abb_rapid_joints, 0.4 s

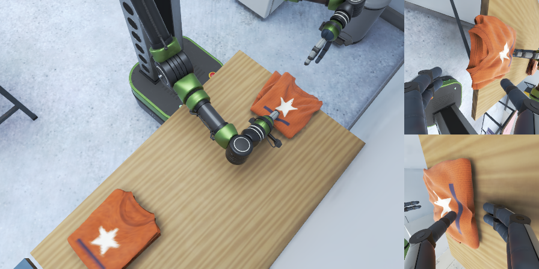R joints 12 30 63 78 -101 90, 639 -142 33, 1 61 -79, -1 -79 -62, 46, tips 0 -35 149, 12 28 149, -12 28 149. L joints 15 24 78 83 -105 97, 602 154 71, 5 -65 -76, -3 -76 65, 102, tips 0 60 146, 12 -59 147, -12 -59 147. Torso joints 529. Base. Camera 748 -635 1102, -23 26 -94, 74 67 1
T_ROB_R: MoveAbsJ [11.6,30.2,62.8,78.3,-101.2,90.4], vmax, fine, tool0;
T_ROB_R: g_MoveTo 46.5;
T_ROB_R: Set_thumb [0.0,-35.4,148.7];
T_ROB_R: Set_index [11.5,28.3,149.0];
T_ROB_R: Set_middle [-11.5,28.1,149.1];
T_ROB_L: MoveAbsJ [14.5,23.5,78.4,83.1,-104.9,96.7], vmax, fine, tool0;
T_ROB_L: g_MoveTo 101.6;
T_ROB_L: Set_thumb [0.0,59.9,145.6];
T_ROB_L: Set_index [11.5,-58.8,147.1];
T_ROB_L: Set_middle [-11.5,-58.8,147.3];
Set_torso [529.4];
Set_base [0.0,0.0,0.0];

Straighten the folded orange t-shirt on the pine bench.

T_ROB_R: MoveAbsJ [11.4,29.0,70.3,76.1,-102.7,94.1], vmax, fine, tool0;
T_ROB_R: g_MoveTo 105.0;
T_ROB_R: Set_thumb [0.0,-55.7,145.9];
T_ROB_R: Set_index [11.5,66.3,143.9];
T_ROB_R: Set_middle [-11.5,67.2,143.7];
T_ROB_L: MoveAbsJ [14.4,24.5,75.2,84.0,-103.4,94.9], vmax, fine, tool0;
T_ROB_L: g_MoveTo 114.7;
T_ROB_L: Set_thumb [0.0,66.4,145.4];
T_ROB_L: Set_index [11.5,-65.2,146.7];
T_ROB_L: Set_middle [-11.5,-65.9,147.0];
Set_base [0.0,0.2,0.0];
